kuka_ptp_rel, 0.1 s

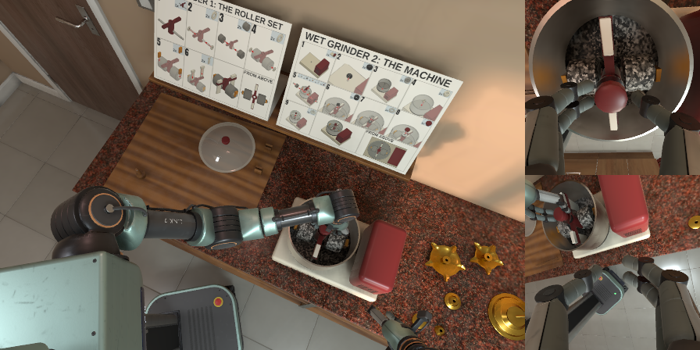R joints 51 -12 55 18 -100 61, 651 -27 383, 3 44 -90, 68 -67 -31, 25, tips 0 -22 145, 12 20 147, -12 21 147. L joints 36 1 60 0 -96 141, 605 245 235, 0 0 -100, 78 -62 0, 46, tips 0 32 145, 12 -31 146, -12 -31 146. Torso joints 920. Base. Camera 354 29 1300, 7 37 -92, 98 -17 0

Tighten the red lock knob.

R: PTP_REL {A1 0.03, A2 0.01, A3 -0.07, A4 0.01, A5 0.03, A6 -0.01}
R: GRIP(24.3)
L: PTP_REL {A1 0.12, A2 0.01, A3 -0.23, A4 -0.01, A5 0.01, A6 5.48}
L: GRIP(46.4)
